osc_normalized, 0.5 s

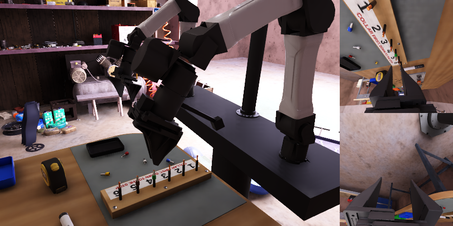R 348 -323 38, 35 13 -93, -40 92 -3, 75. L 449 262 93, 51 -5 -86, 9 100 0, 22. Camera 621 687 382, -40 -84 -38, -90 43 1

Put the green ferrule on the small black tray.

[0.000, 0.000, 0.000, 0.000, 0.000, 0.000, -1.00, -0.003, 0.003, -0.024, 0.007, 0.017, 0.006, 0.43]
